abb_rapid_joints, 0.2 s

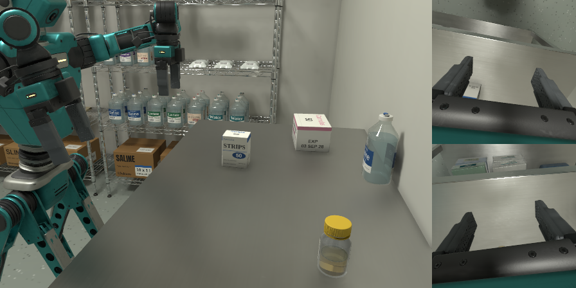R joints 4 113 8 127 -72 70 -149, 366 -332 178, 28 7 -96, -13 99 3, 94. L joints 104 38 -83 110 -74 101 -106, 392 126 190, 0 0 -100, 0 100 0, 94. Torso joints 204. Camera 746 -866 405, -20 91 -35, 98 21 0
T_ROB_R: MoveAbsJ [3.7,112.7,7.5,126.6,-71.8,70.2,-149.4], vmax, fine, tool0;
T_ROB_R: g_MoveTo 94.0;
T_ROB_L: MoveAbsJ [104.5,38.0,-83.1,109.6,-73.7,100.7,-106.2], vmax, fine, tool0;
T_ROB_L: g_MoveTo 94.0;
Set_torso [204.3];

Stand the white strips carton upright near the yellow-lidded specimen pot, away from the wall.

T_ROB_R: MoveAbsJ [19.6,106.0,-11.7,128.1,-81.8,64.9,-154.9], vmax, fine, tool0;
T_ROB_L: MoveAbsJ [104.7,39.7,-82.8,110.4,-73.3,101.2,-106.9], vmax, fine, tool0;
Set_torso [203.1];
